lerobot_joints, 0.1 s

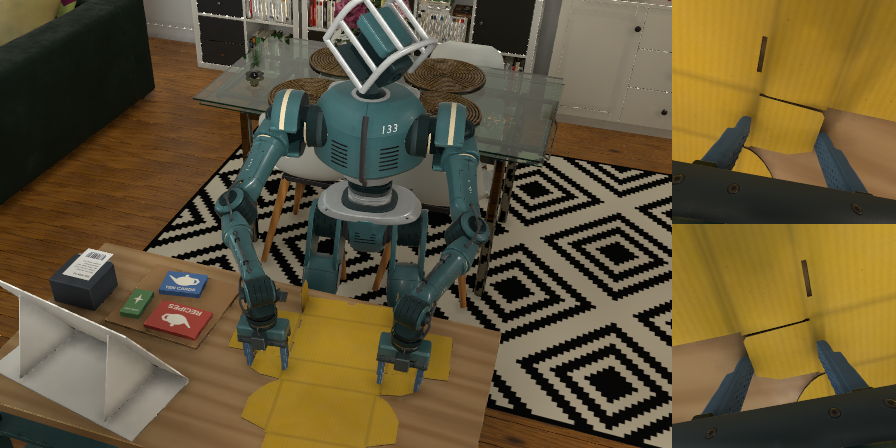R joints 71 14 -67 46 66 -87 31, 614 -149 17, 1 5 -100, 4 100 5, 72. L joints 70 12 -62 41 63 -88 23, 625 154 20, 0 -7 -100, 2 100 -7, 72. Torso joints 419. Base. Camera 1765 190 1252, -81 -13 -58, -17 99 1
{"right_j1.pos": 70.5, "right_j2.pos": 13.9, "right_j3.pos": -67.3, "right_j4.pos": 45.9, "right_j5.pos": 66.4, "right_j6.pos": -87.4, "right_j7.pos": 30.9, "right_grip.pos": 65, "left_j1.pos": 70.3, "left_j2.pos": 11.8, "left_j3.pos": -62.2, "left_j4.pos": 40.6, "left_j5.pos": 63.4, "left_j6.pos": -87.9, "left_j7.pos": 22.6, "left_grip.pos": 66, "t1.pos": 419.4, "forward.pos": 0.0, "left.pos": 0.0, "turn_left.pos": 0.0}

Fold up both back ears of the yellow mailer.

{"right_j1.pos": 70.4, "right_j2.pos": 16.4, "right_j3.pos": -63.6, "right_j4.pos": 49.6, "right_j5.pos": 69.8, "right_j6.pos": -87.7, "right_j7.pos": 30.7, "right_grip.pos": 63, "left_j1.pos": 70.8, "left_j2.pos": 13.1, "left_j3.pos": -58.9, "left_j4.pos": 42.3, "left_j5.pos": 66.9, "left_j6.pos": -89.1, "left_j7.pos": 21.4, "left_grip.pos": 64, "t1.pos": 419.6, "forward.pos": 0.0, "left.pos": 0.0, "turn_left.pos": 0.0}
